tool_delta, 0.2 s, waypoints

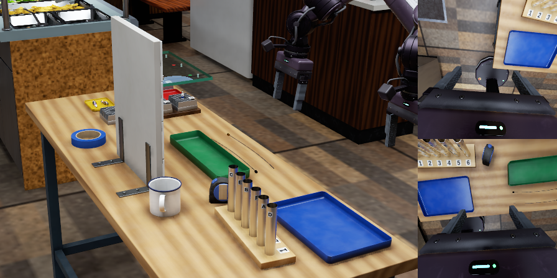R 214 608 1761, -13 99 -6, -43 -1 90, 93. L 421 568 1328, 0 100 0, -45 0 89, 110. Camera 1682, 0 38 93, 100 -1 0

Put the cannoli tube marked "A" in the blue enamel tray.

R488504517499517502493 L500501499500500500500
